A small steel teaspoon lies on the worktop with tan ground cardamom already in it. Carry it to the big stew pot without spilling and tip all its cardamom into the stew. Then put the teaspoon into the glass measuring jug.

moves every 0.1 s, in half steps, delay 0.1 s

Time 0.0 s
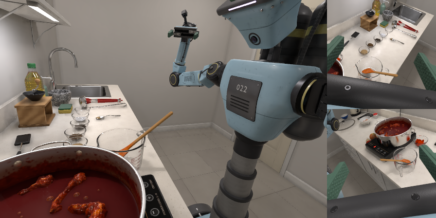C519 R521484459476528407403499525110e529542524 L525472341425529559563506577110e572524279

hold
R491508502502502499500
R477522506505506497500
R457542512508510494500
R438558519511512491500
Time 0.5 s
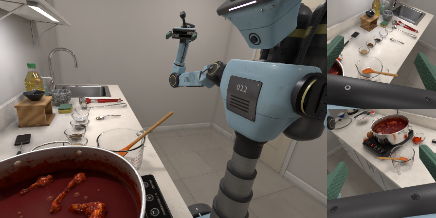C519 R518487460473530408404499528110e529543524 L525472341425529559563506577110e572524279

R427568522514514489500
R422574523516516490500
R420576524516518490500e521534498
R420574524515518492496e531524507
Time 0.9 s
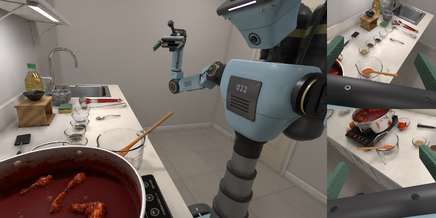C519 R502502464467541415407503538110e529552521 L525472341425530559563506577110e572524279

R421574526515516492500e529520507
R421574526515516492486e530510511
R419574526516516490500e526506512
R419574526515516492487e516502509
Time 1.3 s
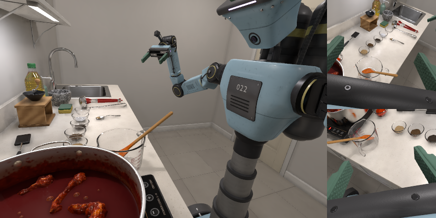C519 R485518469461552424413505548096e536557522 L525472341425529559563506577110e572524279

R419572526513516491500e509502505
R422572524513516491485
R422574524515518492500
R421574526515518492485
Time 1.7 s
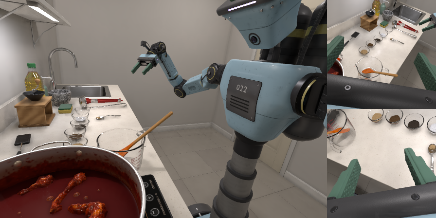C519 R468534475457562434419505558068e538557523 L525472341425529559563506577110e572524279

R421574526516518490500
R423574527516518490488
R425574528517518491500
R425576528517520491500
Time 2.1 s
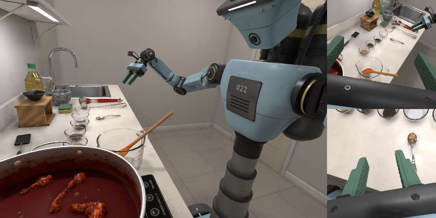C519 R452550480455572447427505568042e537553525 L525472341425529559563506577110e572524279

R429574527517520493500
R434572524515518492500e469490484
R446560519510514495500
R463544512505508497503
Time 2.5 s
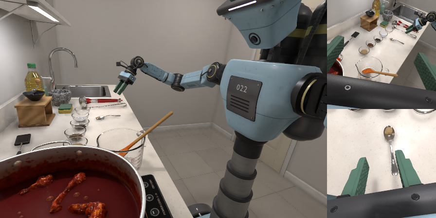C519 R437566485455580461436501577042e531548524 L525472341425529559563506577110e572524279

R479526506502502501500
R491508503501500502495
hold
hold
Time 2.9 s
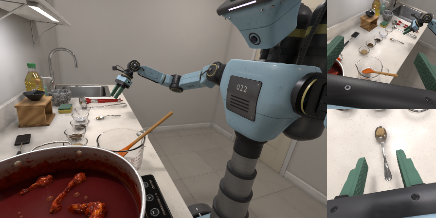C519 R434571486454581463438500578041e528549521 L525472341425529559563506577110e572524279

hold
hold
R499516498
R497534495500502500492
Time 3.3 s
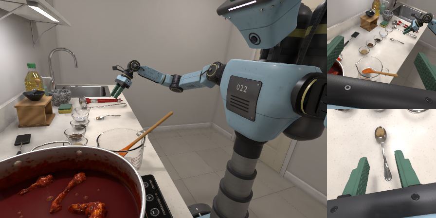C519 R433571486454581464438500578041e528549521 L525472341425529559563506577110e572524279

R496558493500504500500
R494572492500506500494
R494580492
R495576494500502500500
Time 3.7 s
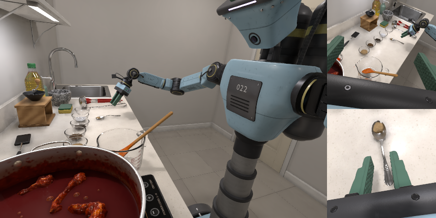C519 R433584485453581465440500580027e530554520 L525472341425529559563506577110e572524279

R497566497500502500500
R499552498
R501538498
R500528500e503518490
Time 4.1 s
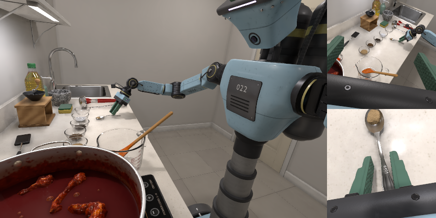C519 R432597484453581465441500581027e531559517 L525472341425529559563506577110e572524279

R500514500
hold
R500498500
R500500500500500500474
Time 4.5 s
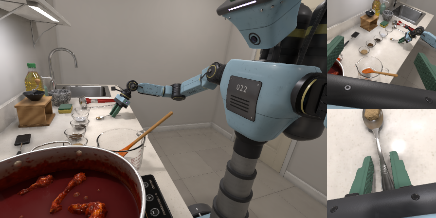C519 R432600484453581465441500581027e531562516 L525472341425529559563506577110e572524279

hold
hold
hold
hold
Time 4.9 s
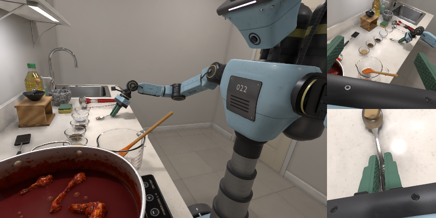C519 R432600484453581465441500581010e531562516 L525472341425529559563506577110e572524279

hold
hold
R500482500
R501464498
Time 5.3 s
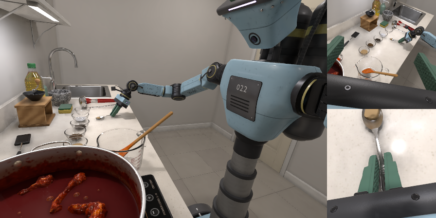C519 R432600484453581465441500581010e531562516 L525472341425529559563506577110e572524279

R500444492
R503432484
R506418473500498500500
R510412459500496500500
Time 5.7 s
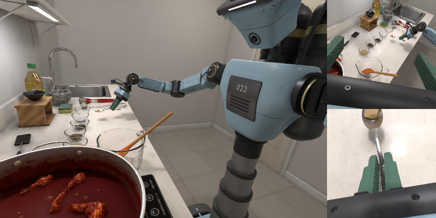C519 R432587482453581465441500581010e530558518 L525472341425529559563506577110e572524279

R515414444500492500500
R517422430498490499500
R520430418498488499500
R523438411500488500500e464500468
